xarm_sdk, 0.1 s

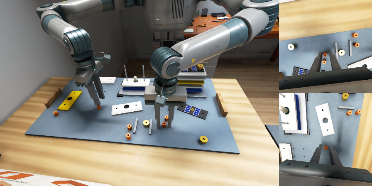R 618 -299 929, 0 1 -100, 99 -12 -1, 31. L 696 -15 891, 0 -1 -100, 1 -100 1, 31. Base. Camera 1049 -15 1344, -75 -17 -64, -15 98 -9
right.set_servo_cartesian([617.7, -299.0, 928.7, -179.7, -0.4, 83.2])
right.set_gripper_position(207)
left.set_servo_cartesian([696.1, -14.8, 891.2, 179.7, -0.1, 0.6])
left.set_gripper_position(206)
base.move(0.0, 0.0, 0.0)

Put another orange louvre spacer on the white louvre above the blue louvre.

right.set_servo_cartesian([618.7, -315.4, 921.0, -180.0, -0.2, 83.0])
left.set_servo_cartesian([696.2, -14.4, 891.3, 179.7, -0.1, 0.6])
